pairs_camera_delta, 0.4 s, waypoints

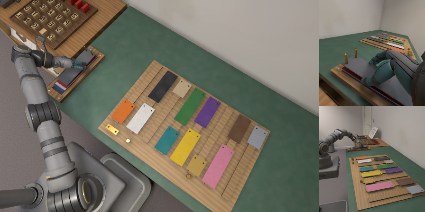R -365 -199 913, 33 -20 92, 88 41 -23, 49, tips 12 8 104, 18 66 106, 3 74 106. Base. Camera 1702, 4 -34 -94

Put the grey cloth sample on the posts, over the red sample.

position x=+0 y=+4 z=+10 rotation rx=+0.0 ry=-0.1 rz=+0.0 grip=-15 thumb thumb_x=+0 thumb_y=+8 thumb_z=-1 index index_x=+0 index_y=+0 index_z=+0 middle middle_x=+0 middle_y=-8 middle_z=-1 | base forward=+0 left=+0 turn_left=+0.0
